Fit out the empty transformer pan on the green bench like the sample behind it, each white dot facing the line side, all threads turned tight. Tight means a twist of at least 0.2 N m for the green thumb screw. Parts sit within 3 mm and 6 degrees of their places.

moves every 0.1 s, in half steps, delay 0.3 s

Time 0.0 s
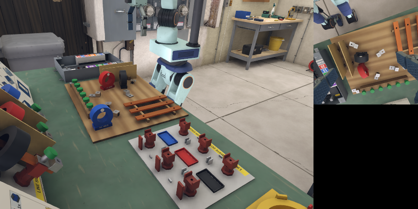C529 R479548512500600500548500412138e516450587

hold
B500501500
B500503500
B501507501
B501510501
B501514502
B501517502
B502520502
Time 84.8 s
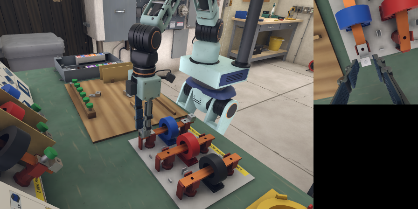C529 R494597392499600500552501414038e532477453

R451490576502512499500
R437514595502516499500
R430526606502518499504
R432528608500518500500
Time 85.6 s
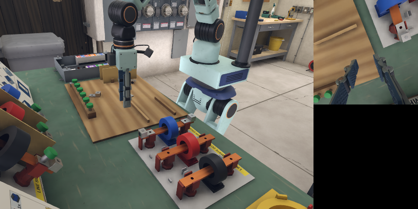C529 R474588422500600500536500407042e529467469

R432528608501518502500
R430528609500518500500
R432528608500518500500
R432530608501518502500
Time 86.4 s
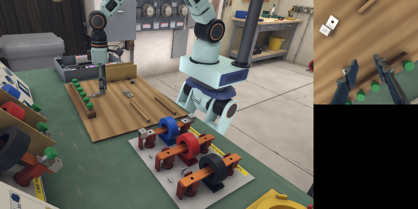C529 R445600469500600501511501401042e511472484

R485506524501504502500
R493504512
R495502508
hold
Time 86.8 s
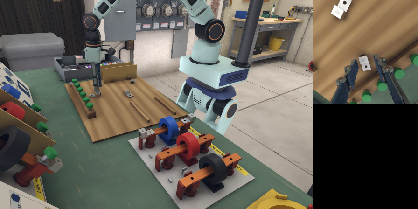C529 R436603481500600500504500400042e504477489

hold
hold
R502518499
R502536499
R499540498
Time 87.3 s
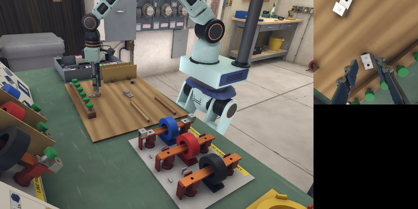C529 R436604483500600501504501400042e503477490

R500532500
R500520500
R500512500
hold
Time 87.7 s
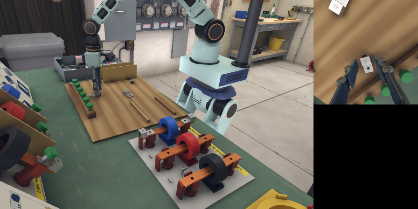C529 R436610482500600501504501400042e500480489

hold
R500500500500502500460
R500500500500502500460
R500500500500500500460
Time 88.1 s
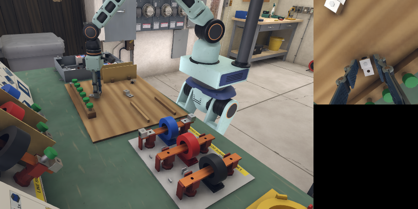C529 R436613482500600501504501400042e499482489

hold
hold
hold
hold
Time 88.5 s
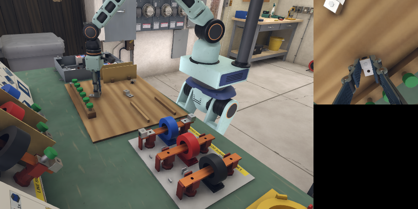C529 R436613482500600501503501400024e499482489

hold
R502482499
R508468495
R533466477500496500500
R557474456500492500500
R580476437500490500500
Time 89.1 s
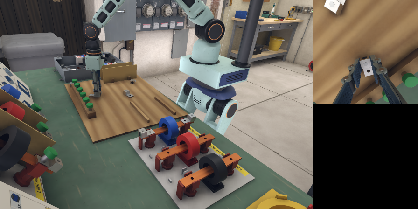C529 R436611482500600501503501400024e500481489

R594476428502488499500
R600476426502486499500
R600478426500488500500
R600478426499488498500
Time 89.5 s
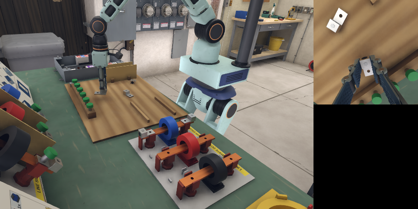C529 R447605474500600500508500400024e509473486

R601476424501486497500
R599476425501486497500
R599476425499488498500
R598478427499488498500
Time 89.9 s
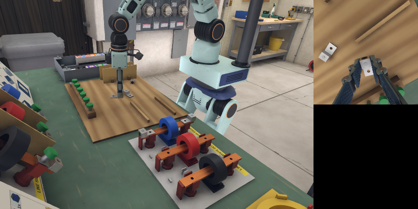C529 R469600458499600501517501401024e523465481

R599478425499488498500
R601478424499488498500
R597476426500488500500
R598476427501488497500
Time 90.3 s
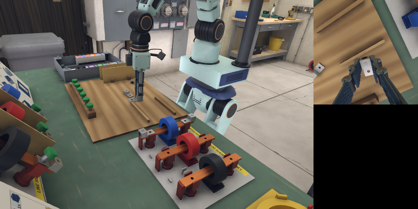C529 R490595442499600501527501404024e536460479

R599476425499488498500
R599478425499486498500
R599478425499486498500
R599476425499488498500
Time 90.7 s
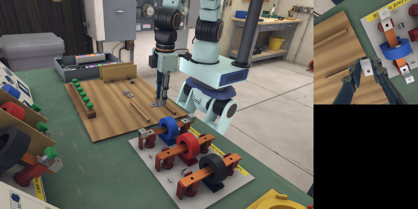C529 R512590426499600501535501406024e546457477

R597480426500488500500
R593498431500488500500
R583520437499490498500
R557546456499492498500
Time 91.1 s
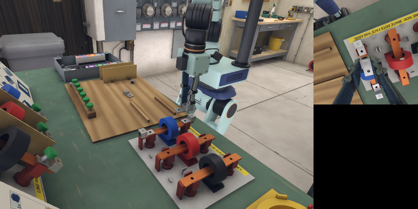C529 R533585410499600501544501410024e553458474

R533562474
R514554489
R502534496
R500518500
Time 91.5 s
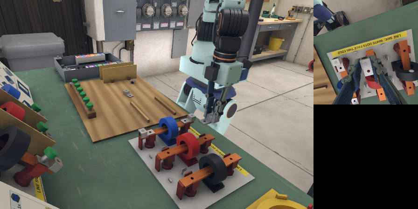C529 R551589397499600501551502414024e557462464

R498510501
hold
R500502500
R500500500
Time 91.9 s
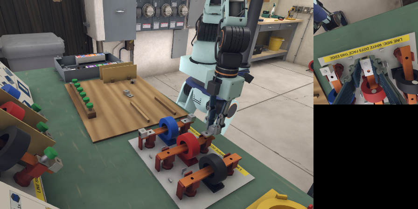C529 R552597395499600501551501414024e557466458

R500500500
hold
R500506500
R500512500
R500514500
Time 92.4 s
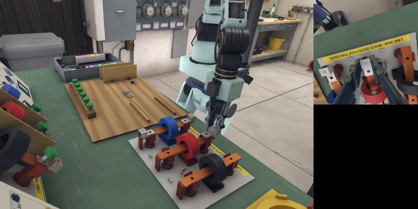C529 R552598395499600501551501414024e557466458

R500510500
R501508502
R500506500
hold
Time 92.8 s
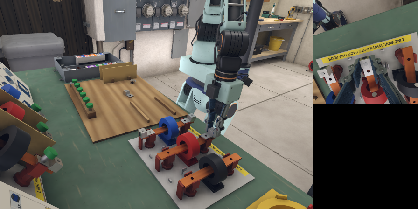C529 R552600395499600501551501414024e557467457

hold
R500502500500500500514
hold
hold
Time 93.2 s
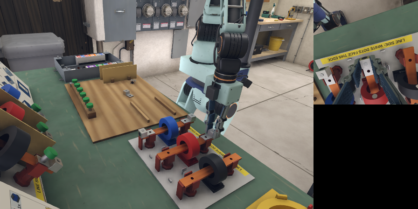C529 R552601395499600501551501414024e557468456

hold
hold
hold
R500488500
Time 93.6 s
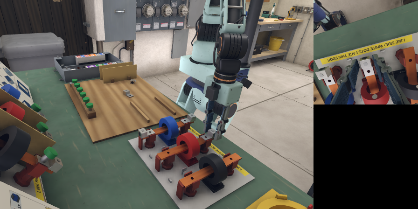C529 R552601395499600501551501414038e557468456

R500468500
R494446506500502500500
R483432518500506500500
R465444542500516500500
R442476568500526500500
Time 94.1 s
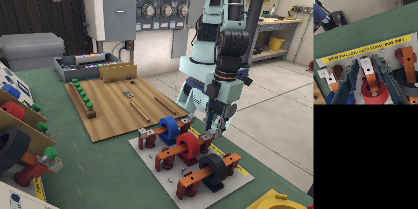C529 R552598395499600501551501414038e557466458

R423500587500534500500
R415510597502538499500
R415512597502540499504
R414514600501540502500
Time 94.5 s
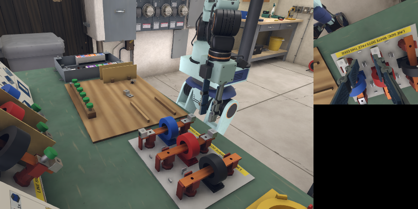C529 R545588404499600500541500409038e556459469

R414514600501538502500
R414512600503538501500
R413512598503540501500
R415514597501540502500
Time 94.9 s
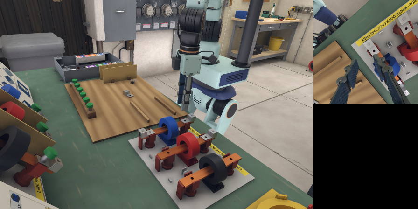C529 R527590425500600500513500401042e553456479

R415514597501538502500
R413512598501538502500
R413512598501538502500
R414514600503540501500
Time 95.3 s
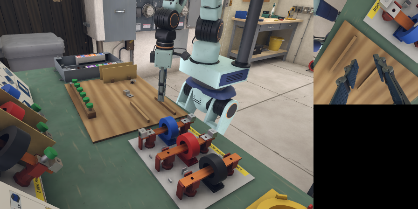C529 R508593446500600500484500401042e547454485

R413514598503540501500
R414512596501538502500
R421514588501534502500
R434516578501530502500
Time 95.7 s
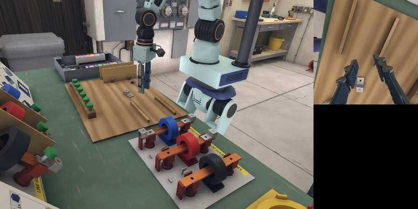C529 R489596468500600500456500410042e539456488

R452520555501522502500
R473524529501512502500
R489522509
R497516502501502502500
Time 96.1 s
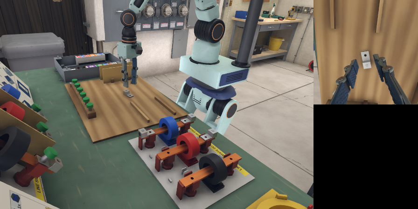C529 R472599487501600500434501425042e527460490

R500510500
hold
hold
hold
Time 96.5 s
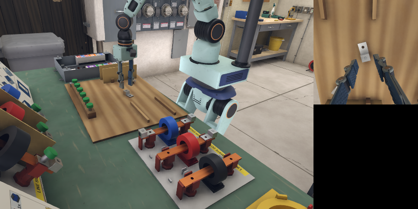C529 R469603491500600501430501429042e522463489

R500518500
R500536500
R500540500
R500530500
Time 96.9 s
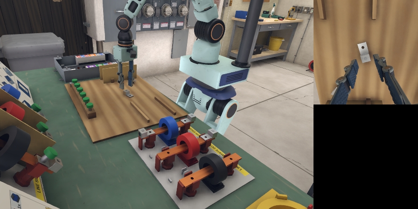C529 R469604491500600501430500429042e522463489

R501520502
R500512500
hold
hold
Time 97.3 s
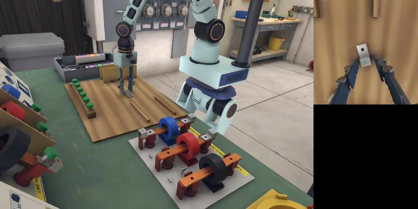C529 R469611491500600501430501429042e516467488

R500500500500500500460
R500500500500500500460
R500500500500500500460
hold
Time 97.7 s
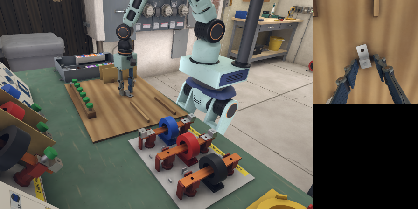C529 R469613491500600501430500429042e515468488

hold
hold
hold
hold
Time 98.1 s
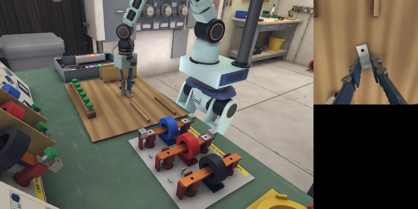C529 R469613491500600501430500429024e515468488

R502480499
R503460493500498500500
R510448472500492500500
R518450446500482500500
R526462414500472500500
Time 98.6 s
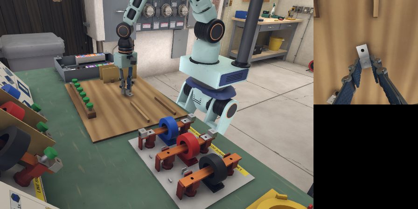C529 R469610491500600501430500429024e516467488

R532472391502466499500
R537478379502464499500
R538480381499464498500
R537478384497464499500
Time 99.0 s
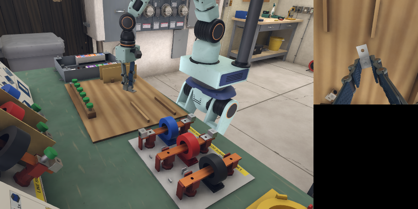C529 R473600477499600501442500419024e526461486

R537478384497464499500
R537478384499464498500
R538478381500464500500
R536478382498464501500
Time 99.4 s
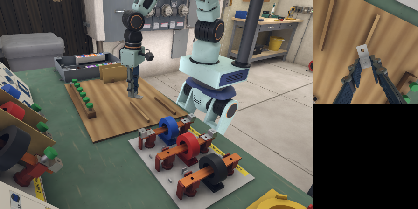C529 R482596451500600501466501406024e534461479

R538478381497462499500
R536478382499462498500
R536480382500464500500
R536480382498464501500
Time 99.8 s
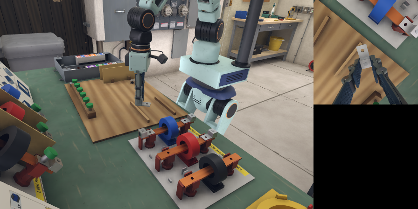C529 R490591426499600501493501400024e538462472

R537478384497464499500
R537478384497464499500
R537482384497464499500
R535502392498466501500
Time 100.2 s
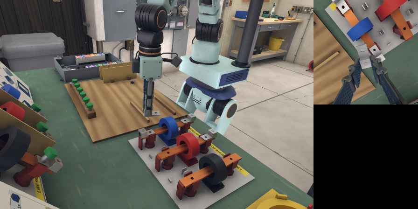C529 R498586400499600501520501402024e539467462

R529524405498470501500
R519548433497480499500
R510560463497490499500
R503552486
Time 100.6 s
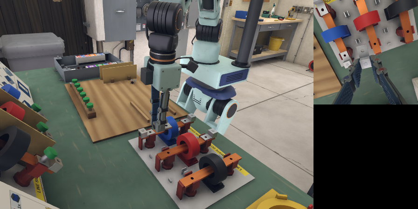C529 R506585376499600501545502411024e539477450

R500536496
R498520501500500500500
R498510501
R500504500
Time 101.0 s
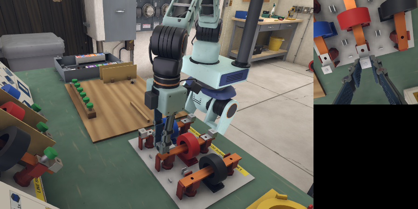C529 R508596368499600500551501414024e538486442

hold
hold
hold
R500506500
R500512500
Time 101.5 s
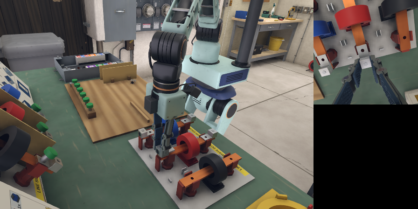C529 R508598368499600500551501414024e537488441

R500514500
R500510500
R500508500
hold
R500502500
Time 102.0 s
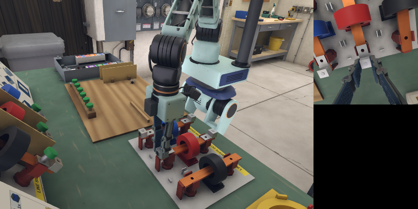C529 R508600369499600501551501414024e537489441

hold
hold
R500502500500500500514
hold
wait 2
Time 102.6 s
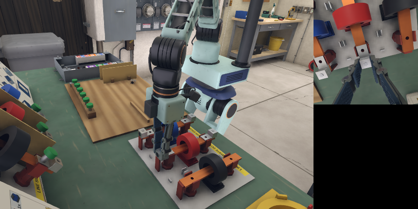C529 R508601369499600500551501414024e537489440

hold
hold
R500488500
R500468500
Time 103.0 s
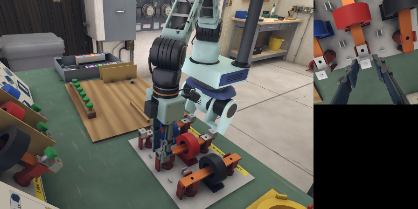C529 R508601369499600500551501414038e537489440

R499438503
R499412506500498500500
R495414525500496500500
R488446555500490500500
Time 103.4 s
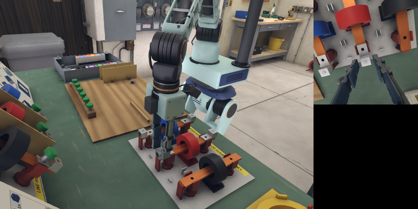C529 R508597369499600500551501414038e537488441

R481482586500486500500
R478504609502482499500
R475516623502478499500
R473518624502478499500
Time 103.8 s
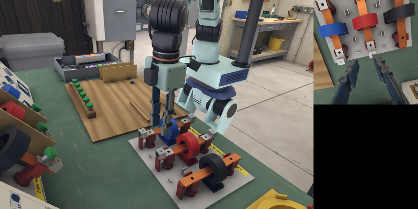C529 R506582377499600500556500417038e539478449

R475518623502478499504
R475520623500478500500
R475520623501480502500
R474518626503480501500
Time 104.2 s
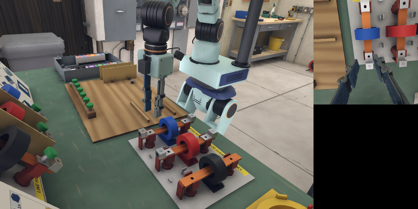C529 R500585403500600500568500427038e537467465

R473518624502478499500
R473518624502478499500
R473518624503478501500
R475518623503478501500
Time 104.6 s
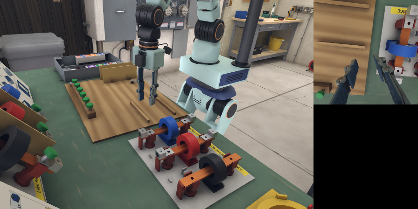C529 R495589430499600499579500439042e537460478

R475520623503478501500
R474520626502480499500
R474518626502478499500
R473518624501478502500
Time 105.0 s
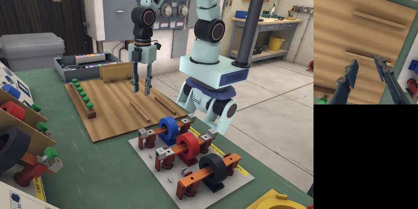C529 R489593457500600499588500452042e535457490

R473518624501478502500
R474520626503478501500
R473520624503478501500
R473518624503478501500
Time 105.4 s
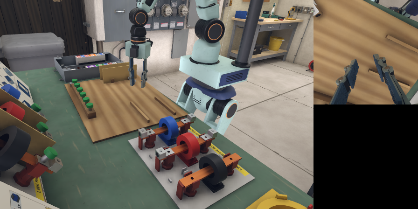C529 R483597484500600499594500467042e532456499

R475516616503480501500
R479514597503484501500
R486510571503488501500
R490506547503492501500
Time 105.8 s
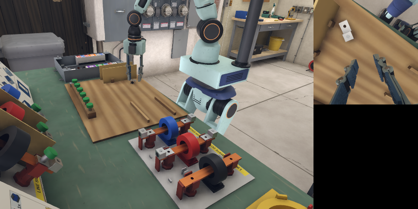C529 R477602511500600499598499482042e527458510

R493504526500494500500
R496502512
R497500507
R499500503503500501500
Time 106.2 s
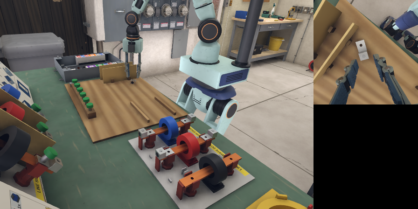C529 R474604524501600500600499490042e523460518

hold
hold
hold
R500518500
